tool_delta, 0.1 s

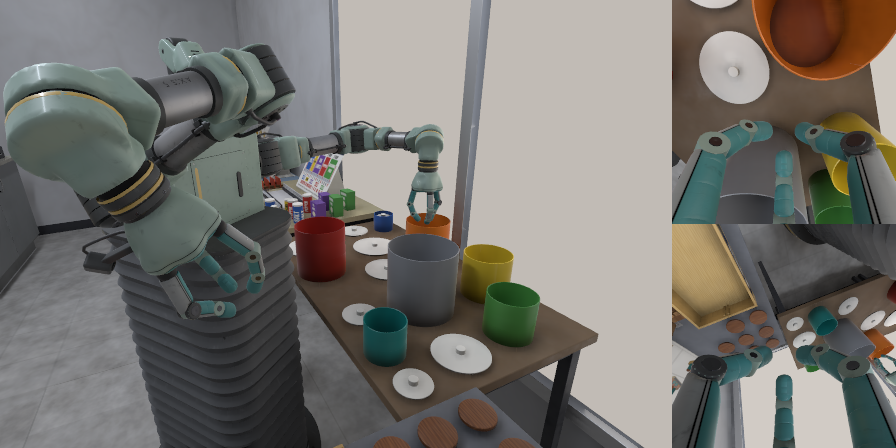R -131 225 388, 38 87 33, 30 -45 84, 28, tips 0 -22 146, 19 11 147, -19 11 147. L 267 384 1079, 0 100 -1, 86 1 52, 27, tips 0 21 146, 19 -11 147, -18 -11 146. Base. Camera 589, -1 34 94, 100 3 0

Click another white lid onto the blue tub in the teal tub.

R500500500500500500501i500500500m500500500 L453450490500500500501t500500500i500500500m500500500 B500500500
